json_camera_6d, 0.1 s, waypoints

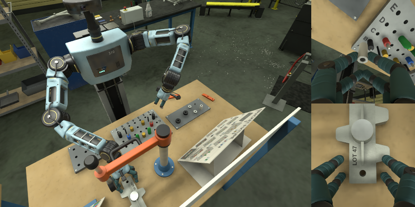R -141 397 783, 28 86 43, -84 44 -33, 67, tips 19 -42 131, 19 42 131, -19 42 131, -19 -43 131. L 22 -4 940, -27 55 79, -34 72 -61, 12, tips 19 13 130, 19 -15 131, -19 -6 128, -19 6 128. Base. Camera 862, -5 -67 -74
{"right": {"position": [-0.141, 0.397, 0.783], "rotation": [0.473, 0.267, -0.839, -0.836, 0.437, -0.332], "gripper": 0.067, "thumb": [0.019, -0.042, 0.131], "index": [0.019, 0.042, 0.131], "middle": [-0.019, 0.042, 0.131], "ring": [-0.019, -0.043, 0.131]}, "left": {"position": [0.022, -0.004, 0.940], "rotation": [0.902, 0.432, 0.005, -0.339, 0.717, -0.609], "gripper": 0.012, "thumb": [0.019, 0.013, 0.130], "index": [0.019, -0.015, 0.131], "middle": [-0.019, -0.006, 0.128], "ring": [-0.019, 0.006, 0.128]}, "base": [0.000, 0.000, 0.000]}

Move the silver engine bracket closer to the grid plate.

{"right": {"position": [-0.140, 0.397, 0.783], "rotation": [0.474, 0.265, -0.840, -0.836, 0.437, -0.333], "gripper": 0.068, "thumb": [0.019, -0.043, 0.131], "index": [0.019, 0.042, 0.131], "middle": [-0.019, 0.041, 0.131], "ring": [-0.019, -0.043, 0.131]}, "left": {"position": [-0.067, 0.029, 0.917], "rotation": [0.871, 0.489, -0.041, -0.415, 0.689, -0.595], "gripper": 0.000, "thumb": [0.019, 0.001, 0.125], "index": [0.019, 0.004, 0.123], "middle": [-0.019, 0.005, 0.122], "ring": [-0.019, -0.005, 0.122]}, "base": [0.001, -0.001, 0.000]}
